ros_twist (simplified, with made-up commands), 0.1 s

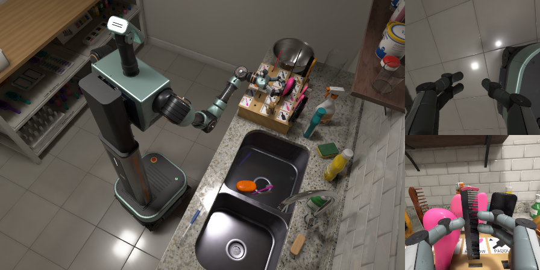R 607 -484 1117, 26 -97 0, -97 -26 0, 20, tips 0 -21 131, 12 16 131, -12 16 131. L 131 352 385, 7 13 -99, -2 -99 -13, 32, tips 0 25 145, 12 -24 147, -12 -23 146. Base. Camera -451 -783 2193, 44 33 -84, 65 -76 4

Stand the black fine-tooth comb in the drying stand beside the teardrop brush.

right_twist: {linear: {x: -0.013, y: 0.005, z: -0.019}, angular: {x: 0.00, y: 0.01, z: -0.09}}
right_gripper: {position: 0.005}
right_thumb: {thumb_x: 0.000, thumb_y: 0.000, thumb_z: 0.000}
right_index: {index_x: 0.000, index_y: 0.000, index_z: 0.000}
right_middle: {middle_x: 0.000, middle_y: 0.000, middle_z: 0.000}
left_twist: {linear: {x: 0.000, y: 0.000, z: 0.000}, angular: {x: 0.00, y: 0.00, z: 0.00}}
left_gripper: {position: 0.032}
left_thumb: {thumb_x: 0.000, thumb_y: 0.000, thumb_z: 0.000}
left_index: {index_x: 0.000, index_y: 0.000, index_z: 0.000}
left_middle: {middle_x: 0.000, middle_y: 0.000, middle_z: 0.000}
cmd_vel: {linear: {x: 0.000, y: 0.000}, angular: {z: 0.00}}
